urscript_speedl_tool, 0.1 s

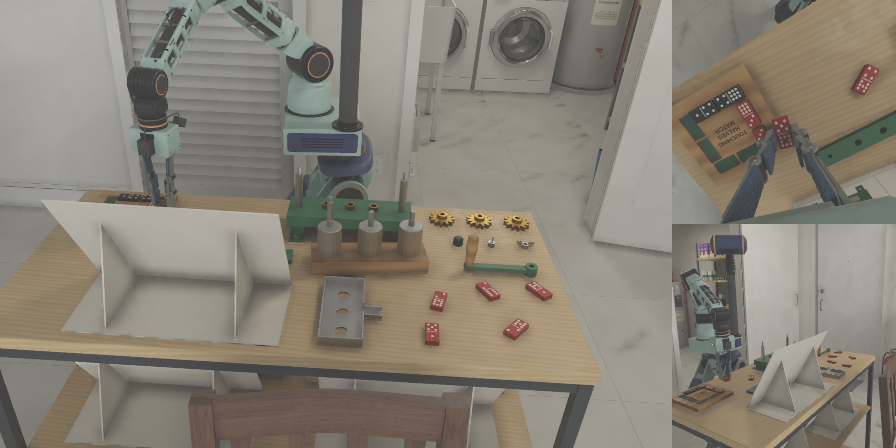R -396 710 1293, 0 100 0, 96 0 -28, 26. Base. Camera 794, 1 51 86, 100 -3 0

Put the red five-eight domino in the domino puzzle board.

speedl(in_tool([-0.063, -0.096, 0.004, 0.03, -0.06, 1.41]), a=5)
rq_move(255)
set_base([0.000, 0.000, 0.00])
